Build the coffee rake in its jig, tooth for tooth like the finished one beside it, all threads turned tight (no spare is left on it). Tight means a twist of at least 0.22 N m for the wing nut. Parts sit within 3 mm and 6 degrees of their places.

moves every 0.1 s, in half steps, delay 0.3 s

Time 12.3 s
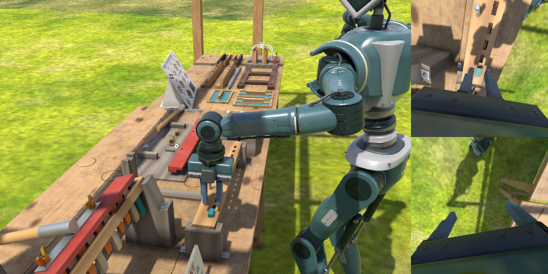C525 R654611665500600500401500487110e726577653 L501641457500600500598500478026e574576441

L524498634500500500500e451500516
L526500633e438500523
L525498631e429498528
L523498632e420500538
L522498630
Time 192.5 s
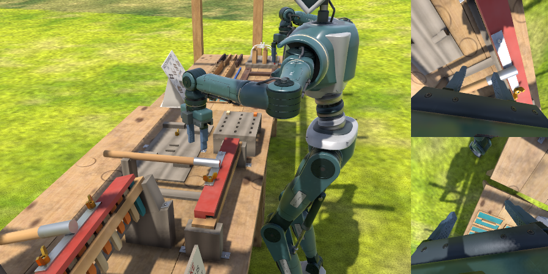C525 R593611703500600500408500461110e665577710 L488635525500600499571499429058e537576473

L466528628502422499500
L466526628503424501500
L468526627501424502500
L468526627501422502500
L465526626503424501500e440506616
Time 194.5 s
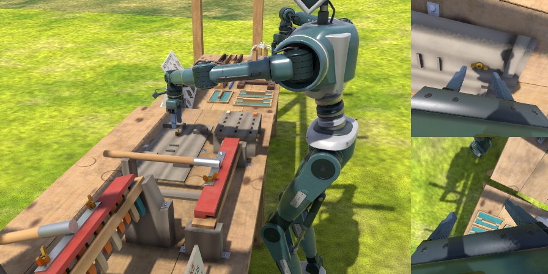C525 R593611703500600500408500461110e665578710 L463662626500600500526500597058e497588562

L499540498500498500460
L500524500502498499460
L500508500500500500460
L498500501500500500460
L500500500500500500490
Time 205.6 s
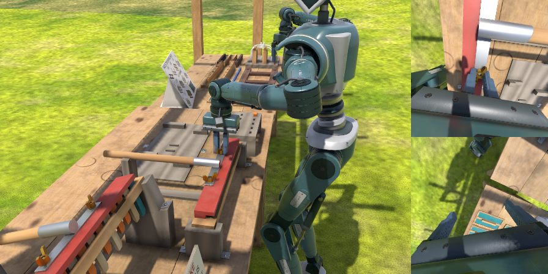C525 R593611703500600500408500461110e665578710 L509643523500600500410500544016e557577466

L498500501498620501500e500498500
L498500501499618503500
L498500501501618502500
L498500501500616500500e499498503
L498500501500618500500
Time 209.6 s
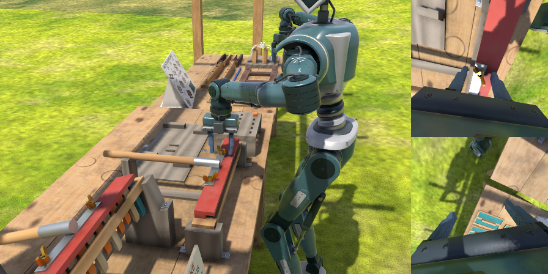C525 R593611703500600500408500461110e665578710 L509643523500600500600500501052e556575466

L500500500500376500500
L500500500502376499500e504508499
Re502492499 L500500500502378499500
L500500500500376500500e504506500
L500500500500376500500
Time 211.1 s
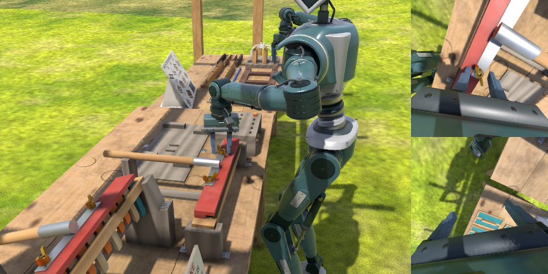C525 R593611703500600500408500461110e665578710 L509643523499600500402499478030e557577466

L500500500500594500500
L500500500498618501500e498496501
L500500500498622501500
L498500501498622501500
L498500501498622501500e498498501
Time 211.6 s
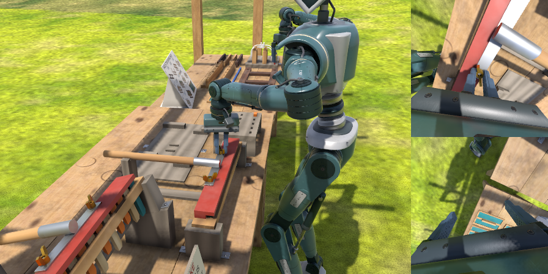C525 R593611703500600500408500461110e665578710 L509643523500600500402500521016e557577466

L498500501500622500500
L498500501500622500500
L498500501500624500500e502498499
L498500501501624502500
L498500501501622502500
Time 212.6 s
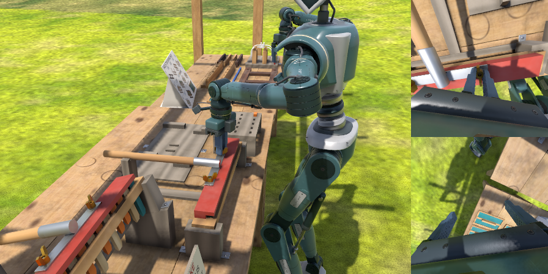C525 R593611703500600500408500461110e665578710 L509643522501600500576500565016e557575466

L499502503500622500500
L499502503500624500500e497500499
L499502503500622500500
L499502503500622500500
L501502502500624500500e498500501
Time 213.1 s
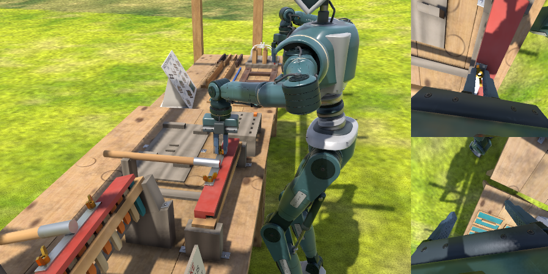C525 R593611703500600500408500461110e665578710 L509643522500600500592499462016e556574466

L501502502500624500500
L501502502500624500500
L501502502498622501500
L501502502498622501500e496500501
L501502502500614500500
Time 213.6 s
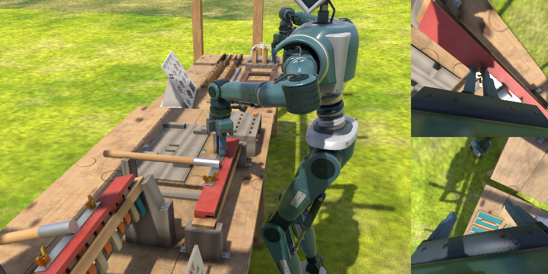C525 R593611703500600500408500461110e665578710 L509643523500600500507500400016e556573466

L501502502500574500500
hold
hold
L500502500500500500500
hold
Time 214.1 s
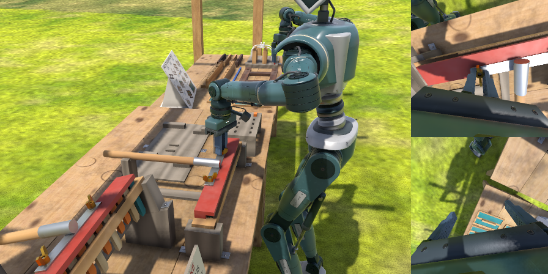C525 R593611703500600500408500461110e665578710 L509643523500600500435500424016e556573466

hold
L500502500500488500536
L500502500500472500500
L500500500500452500500
L500500500500434500500e498508501
L501500502500414500500
L500500500500398500500
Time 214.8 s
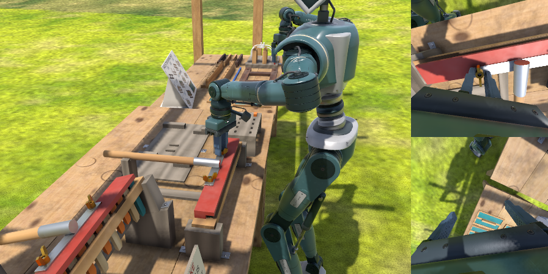C525 R593611703500600500408500461110e665578710 L509643523500600500446500416032e556572466

L500500500502388499500e500504500
L500500500502386499500
L500500500500386500500
L500500500500388500500e501504497
L500500500501386502500
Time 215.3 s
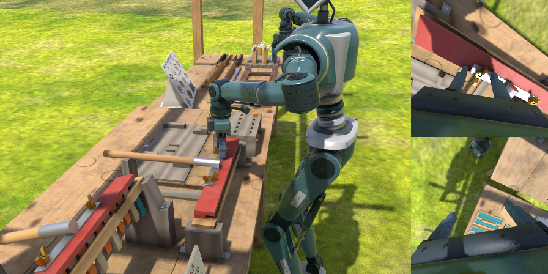C525 R593611703500600500408500461110e665578710 L509643523500600500529500404052e556574466

L500500500501386502500
L500500500502386499500e501506497
L500500500502386499500
L500500500502386499500
L500500500500386500500e501502497
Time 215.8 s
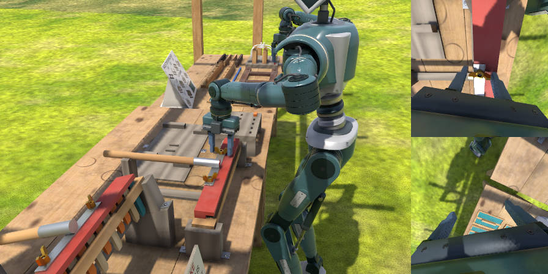C525 R593611703500600500408500461110e665578710 L509643523500600500597500475052e556574466

L500500500500388500500
L500500500500388500460e501504497
L500500500500386500460
L500500500500392500460e501504497
L500500500500434500460
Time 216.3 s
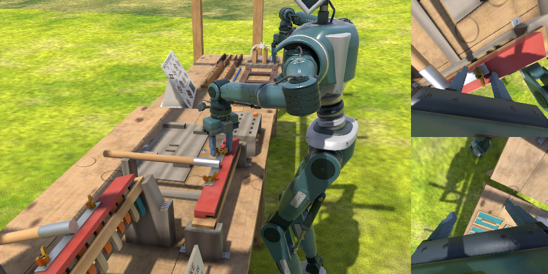C525 R593611703500600500408500461110e665578710 L509643523500600500571500570052e556575466

L500500500500482500500
L500500500500540500500
Re499500498 L501500502500586500500e500500500
L501500502500608500500
L501500502500612500500
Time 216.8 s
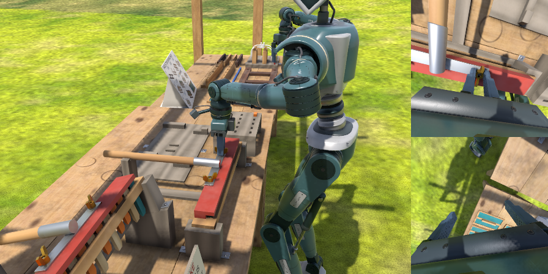C525 R593611703500600500408500461110e665578710 L509643523500600500522500597017e556575466

L500500500500614500500e499498498
L500500500500614500500
L500500500500612500500
L500500500498612501500e497500499
L500500500498612501500
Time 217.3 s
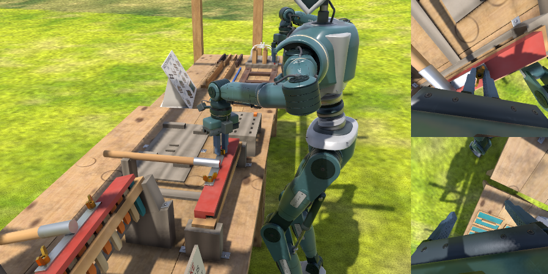C525 R593611703500600500408500461110e665578710 L509643523501600500596499527017e556575466

L498500501500612500500
L498500501500612500500e501498497
L498500501500614500500
L498500501500612500500
L498500501498612501500e499498498
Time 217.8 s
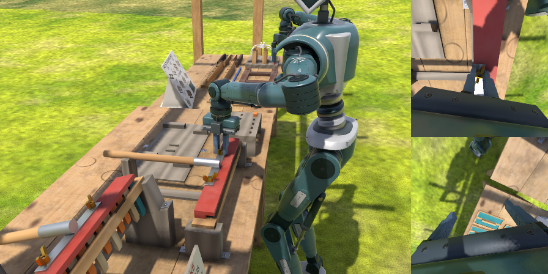C525 R593611703500600500408500461110e665578710 L509643523500600500580500440017e556574466

L498500501498612501500
L498500501500612500500
L498500501500610500500e498500501
L499500503498604501500
L499500503501568502500
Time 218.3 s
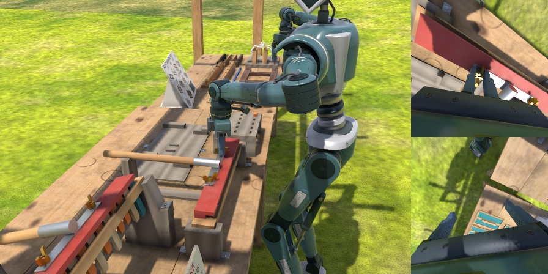C525 R593611703500600500408500461110e665578710 L509644523500600500480500402017e556573466

hold
L499500503500504500500
hold
hold
L499500503501488502535
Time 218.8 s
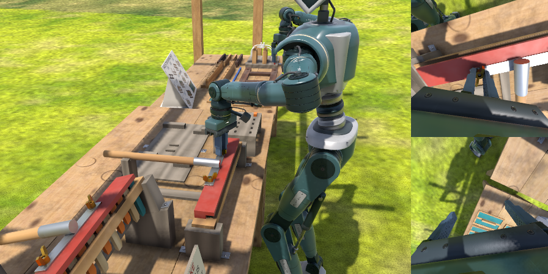C525 R593611703500600500408500461110e665578710 L509644523500600500435500424017e556573466

L499500503501474502500
L500500500500452500500
L500500500500432500500e498506501
L500500500502408499500
L500500500502388499500
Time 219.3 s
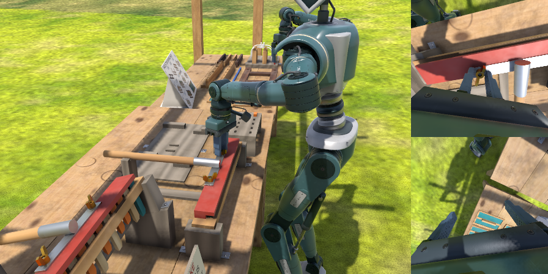C525 R593611703500600500408500461110e665578710 L509644523500600500450499413040e556573467

L499500498500378500500e501504497
L500500500500378500500
L500500500502376499500
L500500500502376499500e501508497
L500500500500378500500
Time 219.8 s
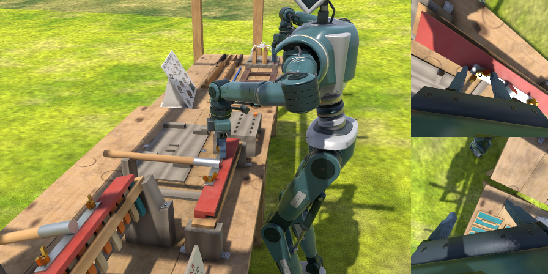C525 R593611703500600500408500461110e665578710 L509644523500600499545500411052e556574466

L500500500500378500500
L502500499500376500500
L500500500503376501500e504506499
L500500500503376501500
L500500500500378500500
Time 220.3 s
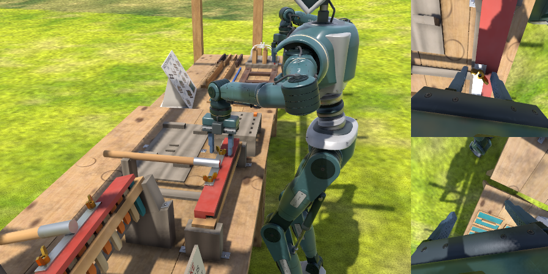C525 R593611703500600500408500461110e665578710 L509644523501600500599499490052e556574466

L500500500500374500500e499504498
Re503492501 L500500500500376500500
L500500500502378499500e503506501
L500500500502376499500
L500500500500376500500e504508500
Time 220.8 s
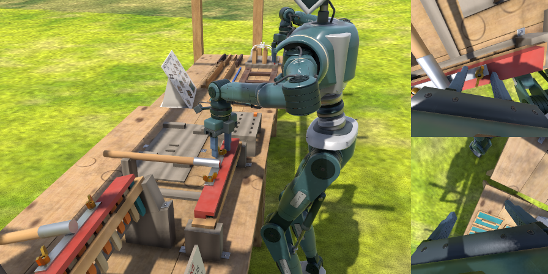C525 R593611703500600500408500461110e665578710 L509644523500600500552500586052e557575466

L500500500500376500500
L500500500500376500500
L500500500500376500500e504506499
L500500500500374500500
L500500500502374499460
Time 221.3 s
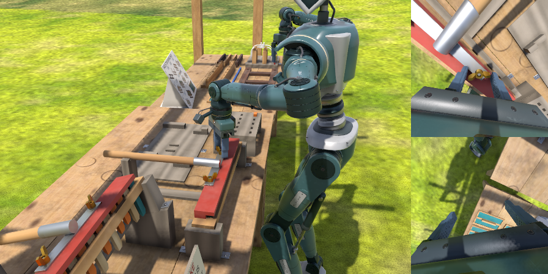C525 R593611703500600500408500461110e665577710 L509644523500600500446500584052e557576466

L500500500502376499460e504504499
L500500500500384500460
L500500500500426500460
L500500500500480500500
L500500500500544500500e502502499
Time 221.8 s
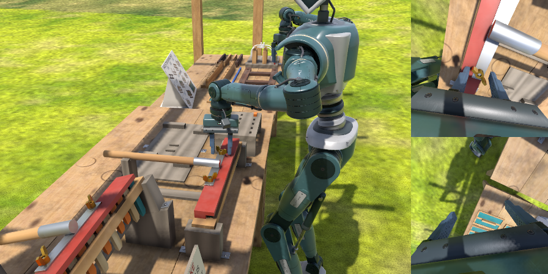C525 R593611703500600500408500461110e665577710 L509643523500600500401500488035e557578466

L500500500500594500500
L500500500498618501500
L500500500498622501500e500496500
L498500501500624500500
L498500501500624500500e500500500
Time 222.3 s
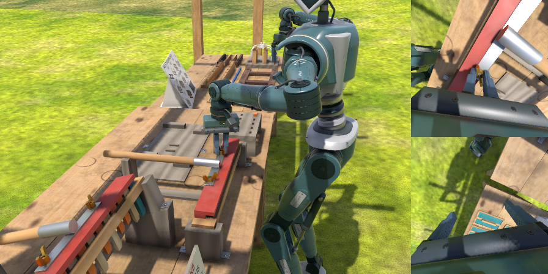C525 R593611703500600500408500461110e665577710 L509644523500600500401500510016e557577466

L498500501500624500500
L498500501498622501500
L498500501498624501500e500496500
L498500501500624500500
L498500501500624500500e500500500
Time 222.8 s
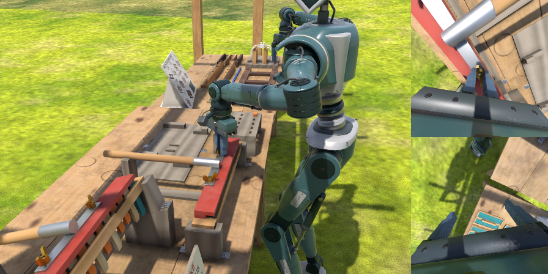C525 R593611703500600500408500461110e665577710 L509644523500600500466500594016e557576466

L499500503500624500500
L499500503500622500500
L499500503500624500500e497496499
L499500503500624500500
L499500503500624500500e497500499
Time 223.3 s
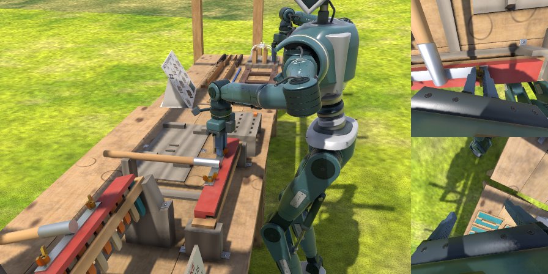C525 R593611703500600500408500461110e665577710 L509644522501600500569500572016e556575466

L499500503500624500500
L499500503500624500500
L499500503500624500500e497502499
L499500503500624500500
L501500502500624500500
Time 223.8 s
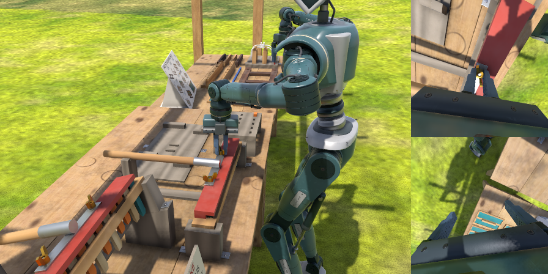C525 R593611703500600500408500461110e665577710 L509644522501600500595499469016e556574466

L501500502500622500500
L501500502498622501500e501498497
L501500502498624501500
L501500502500624500500
L501500502500616500500e500498500
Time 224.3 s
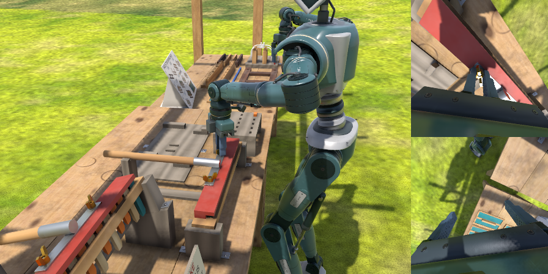C525 R593611703500600500408500461110e665577710 L509644523500600500503500400016e556573466

L501500502500576500500
hold
hold
hold
L499500503500504500517
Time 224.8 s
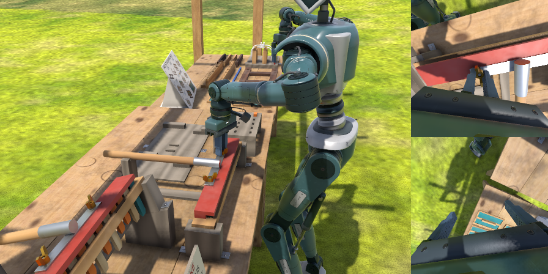C525 R593611703500600500408500461110e665577710 L509644523500600500434500425017e556573466

hold
hold
hold
L499486498
L499460498
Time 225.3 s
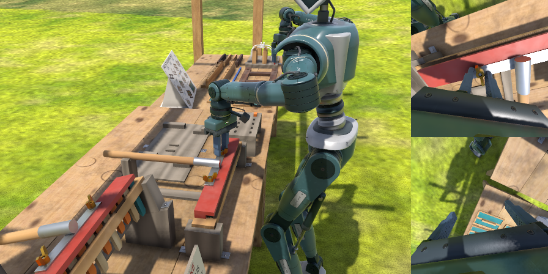C525 R593611703500600500408500461110e665577710 L509644523500600500432500426034e556573467

L502432499500502500536
L502412499
L502402499500500500500e504512499
L500402500e491516499
L500416500
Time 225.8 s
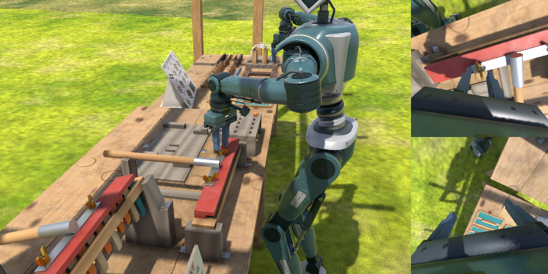C525 R593611703500600500408500461110e665577710 L509634523500600500432500427039e558573466

L500436500
L502462499
L500484500
L500496500
hold
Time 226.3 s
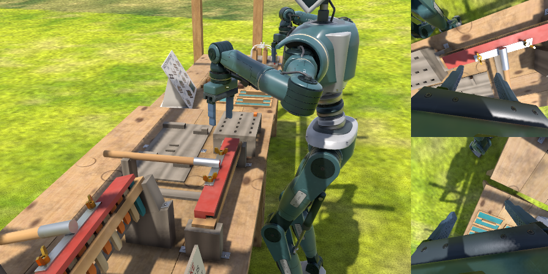C525 R593611703500600500408500461110e665577710 L509612523500600500432500427070e555575467

hold
hold
hold
hold
hold
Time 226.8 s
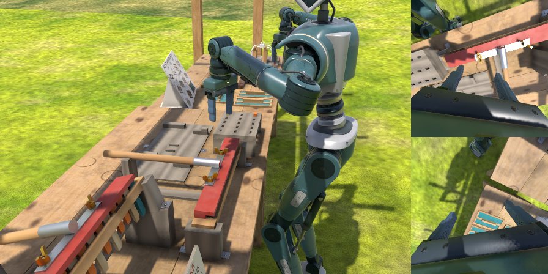C525 R593611703500600500408500461110e665577710 L509611523500600500432500427070e555575467

hold
hold
hold
hold
hold
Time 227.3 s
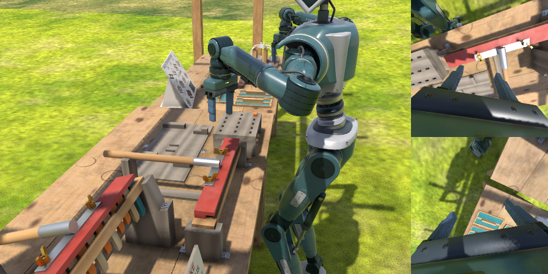C525 R593611703500600500408500461110e665577710 L509611523500600500432500427070e555575467

done
